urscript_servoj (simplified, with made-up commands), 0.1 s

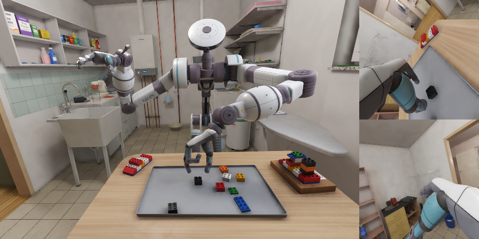R joints 22 59 46 136 -138 78 -99, 567 -548 495, 82 20 -54, 45 -80 39, 119, tips 21 -14 152, 30 130 154, 6 130 155. L joints 108 32 -100 100 65 -33 -14, 763 -66 73, 44 1 -90, -10 99 -4, 33, tips 22 -20 153, 21 -94 155, 9 -54 93. Torso joints 468. Camera 1380 -53 482, -95 -12 -29, -11 99 -5
right: servoj([0.3791, 1.0340, 0.8064, 2.3664, -2.4155, 1.3553, -1.7295])
right: rq_move(0)
right: set_thumb([0.021, -0.014, 0.152])
right: set_index([0.030, 0.130, 0.154])
right: set_middle([0.006, 0.130, 0.155])
left: servoj([1.8812, 0.5645, -1.7468, 1.7371, 1.1374, -0.5845, -0.2388])
left: rq_move(183)
left: set_thumb([0.022, -0.020, 0.153])
left: set_index([0.021, -0.094, 0.155])
left: set_middle([0.009, -0.054, 0.093])
set_torso([0.468])

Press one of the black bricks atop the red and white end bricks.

left: servoj([1.8674, 0.5610, -1.7476, 1.7311, 1.1222, -0.5787, -0.2350])
left: rq_move(196)
left: set_thumb([0.022, -0.024, 0.153])
left: set_index([0.022, -0.089, 0.155])
